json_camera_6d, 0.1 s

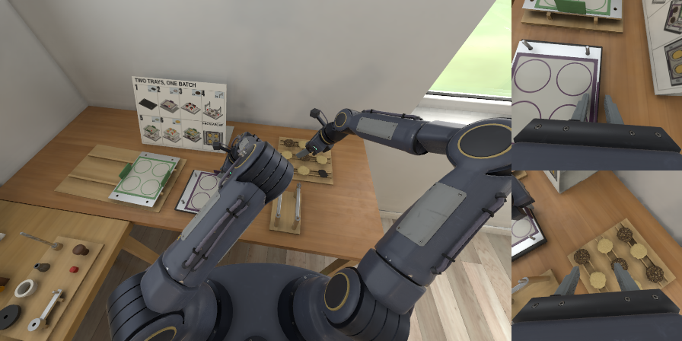R 191 -83 790, -39 27 88, 62 -63 47, 65. L -143 6 844, -54 42 73, 20 -78 59, 28. Base. Camera 718, 0 -60 -80
{"right": {"position": [0.191, -0.083, 0.790], "rotation": [-0.680, -0.729, -0.079, 0.619, -0.629, 0.469], "gripper": 0.065}, "left": {"position": [-0.143, 0.006, 0.844], "rotation": [-0.820, -0.463, -0.336, 0.198, -0.781, 0.593], "gripper": 0.028}, "base": [0.000, 0.000, 0.000]}

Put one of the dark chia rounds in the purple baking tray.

{"right": {"position": [0.178, -0.084, 0.787], "rotation": [-0.681, -0.728, -0.078, 0.619, -0.630, 0.468], "gripper": 0.064}, "left": {"position": [-0.135, 0.000, 0.833], "rotation": [-0.820, -0.463, -0.336, 0.198, -0.780, 0.593], "gripper": 0.028}, "base": [0.000, 0.000, 0.000]}
